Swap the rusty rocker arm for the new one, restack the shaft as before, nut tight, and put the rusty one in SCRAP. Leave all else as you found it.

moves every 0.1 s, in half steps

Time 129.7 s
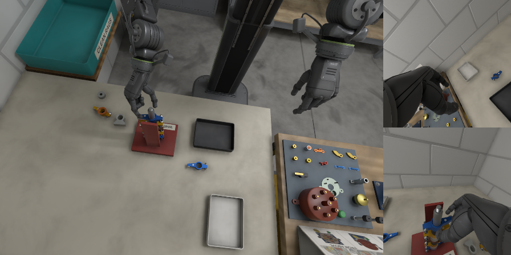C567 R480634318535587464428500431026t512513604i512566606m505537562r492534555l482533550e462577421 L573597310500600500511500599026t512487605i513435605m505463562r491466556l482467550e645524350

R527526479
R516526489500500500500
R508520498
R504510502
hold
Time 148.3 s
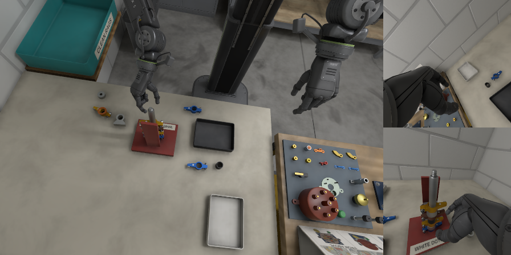C567 R479646328534587464428500431025t513513604i513565605m505536562r492534555l483533550e461576425 L573597310500600500511500599026t512487605i513435605m505463562r491466556l482467550e645524350

R468466449
R500484458
R513496472500500500500
R513498486
R508498494
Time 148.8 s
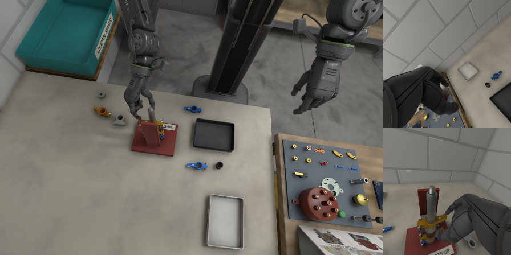C567 R477643321534587464428500431025t513513604i513565605m505536562r492534555l483533550e462576421 L573597310500600500511500599026t512487605i513435605m505463562r491466556l482467550e645524350

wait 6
R504498502
hold
hold
R514502491
R525508481
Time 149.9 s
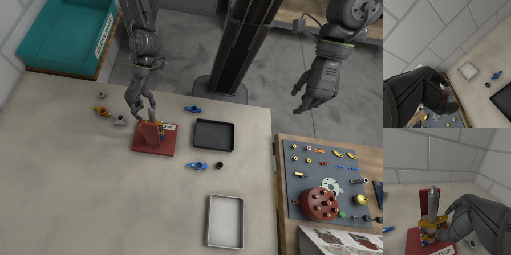C567 R478643321534587464428500431025t513513604i513565605m505536562r492534555l483533550e462576420 L573597310500600500511500599026t512487605i513435605m505463562r491466556l482467550e645524350

R533514471
R531520471
R525524479
R514524489
R506518496
